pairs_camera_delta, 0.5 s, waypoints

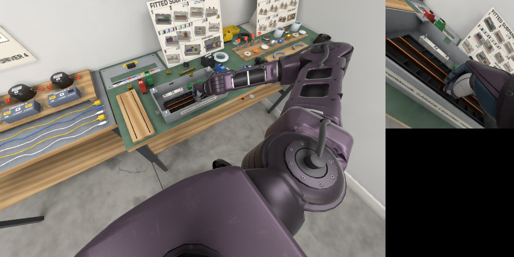R 21 -154 645, -8 42 90, -50 -80 33, 1, tips 13 34 104, 20 48 106, 5 47 105, -8 36 47, -19 35 43. Base. Camera 1377, 0 -47 -88

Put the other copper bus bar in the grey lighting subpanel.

position x=+1 y=+1 z=+1 rotation rx=-0.1 ry=+0.1 rz=+0.0 grip=+33 thumb thumb_x=+0 thumb_y=-21 thumb_z=+0 index index_x=+0 index_y=+9 index_z=+0 middle middle_x=+0 middle_y=+18 middle_z=+0 ring ring_x=+0 ring_y=-1 ring_z=+6 little little_x=+0 little_y=-2 little_z=+5 | base forward=+0 left=+0 turn_left=+0.0
